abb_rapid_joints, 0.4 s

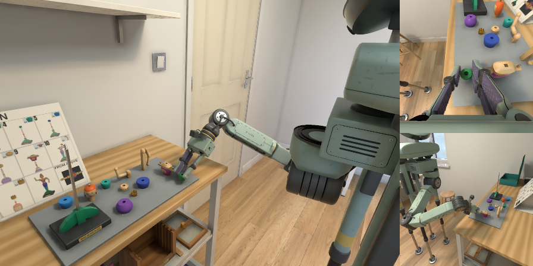R joints 85 64 -73 118 -68 84 -47, 631 -27 47, 13 76 -64, 99 -17 -1, 24. Torso joints 606. Base. Camera 214 548 498, 48 -79 -39, -84 -54 5
MoveAbsJ [84.7,63.9,-72.8,118.2,-67.8,83.5,-47.2], vmax, fine, tool0;
g_MoveTo 24.2;
Set_torso [606.1];
Set_base [0.0,0.0,0.0];

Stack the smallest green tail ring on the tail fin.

MoveAbsJ [78.6,70.2,-67.9,122.6,-68.1,76.9,-32.2], vmax, fine, tool0;
g_MoveTo 14.6;
Set_base [-0.1,0.1,0.0];
